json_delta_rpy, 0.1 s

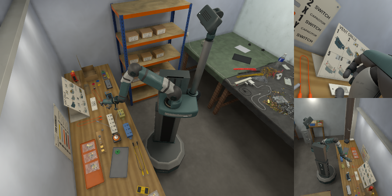R 4 -611 172, 0 -38 -92, -17 -91 38, 14, tips 17 27 106, 18 67 107, 6 43 74. Base. Camera 866 -132 1311, -66 -6 -75, -9 100 0

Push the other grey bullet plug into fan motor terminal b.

{"arm": {"position": {"x": 3.5, "y": -8.6, "z": -1.7}, "rotation": {"roll": 0.8, "pitch": 3.2, "yaw": 2.5}}}
